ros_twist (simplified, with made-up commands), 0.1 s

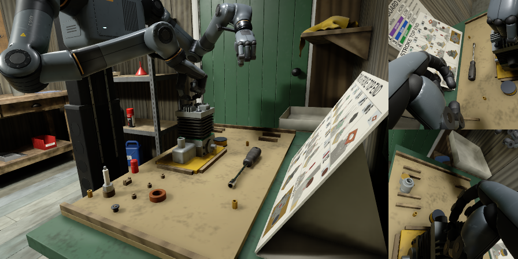R 424 0 187, 0 0 -100, 46 89 0, 3, tips 17 31 108, 25 58 109, 6 44 64, -13 42 57. L 517 195 284, 0 0 -100, -55 84 0, 10, tips 18 -28 107, 26 -65 109, 6 -44 75, -13 -40 67. Base. Camera 848 -650 301, -53 81 -26, 84 54 -5

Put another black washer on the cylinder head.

right_twist: {linear: {x: 0.000, y: 0.000, z: 0.000}, angular: {x: 0.02, y: 0.04, z: 0.00}}
right_gripper: {position: 0.000}
right_thumb: {thumb_x: 0.000, thumb_y: 0.000, thumb_z: 0.000}
right_index: {index_x: 0.000, index_y: 0.000, index_z: 0.000}
right_middle: {middle_x: 0.000, middle_y: 0.000, middle_z: 0.000}
right_ring: {ring_x: 0.000, ring_y: 0.000, ring_z: 0.000}
left_twist: {linear: {x: 0.000, y: 0.000, z: 0.000}, angular: {x: 0.00, y: 0.00, z: 0.00}}
left_gripper: {position: 0.010}
left_thumb: {thumb_x: 0.000, thumb_y: 0.000, thumb_z: 0.000}
left_index: {index_x: 0.000, index_y: 0.000, index_z: 0.000}
left_middle: {middle_x: 0.000, middle_y: 0.000, middle_z: 0.000}
left_ring: {ring_x: 0.000, ring_y: 0.000, ring_z: 0.000}
cmd_vel: {linear: {x: 0.000, y: 0.000}, angular: {z: 0.00}}
